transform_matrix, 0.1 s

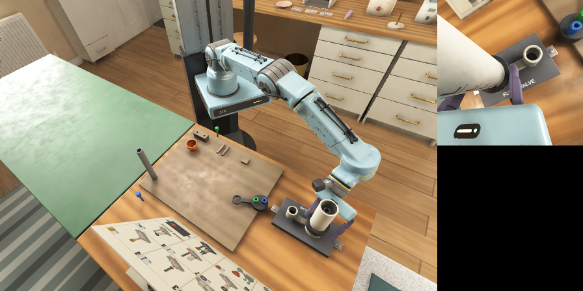R 798 10 61, 25 -75 -61, -95 -31 -1, 72. Camera 978 -270 701, -62 14 -77, 31 95 -8
matrix: 0.186 -0.950 0.250 0.798 -0.583 -0.312 -0.750 0.010 0.791 -0.006 -0.612 0.061; gripper: 0.072

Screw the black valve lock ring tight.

matrix: 0.204 -0.940 0.272 0.797 -0.577 -0.340 -0.743 0.008 0.791 -0.006 -0.612 0.061
